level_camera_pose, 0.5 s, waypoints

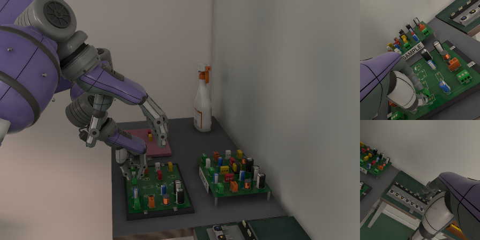R -95 261 576, 0 100 0, 99 0 15, 96, tips 15 -12 123, 21 106 124, 4 106 125, -13 107 122. L -125 496 853, 3 100 1, -98 3 -18, 0, tips 15 -37 124, 17 -58 125, 7 -45 63, -10 -43 56. Base. Camera 546, 0 37 93, 100 1 0
R476565394500600500599500515096t500500500i500500500m500500500r500500500 L469624463503600501402503482000t500500500i500500500m500500500r500500500 B500500500

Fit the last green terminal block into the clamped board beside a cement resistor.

L469626463504600502402504479000t503484494i502516493
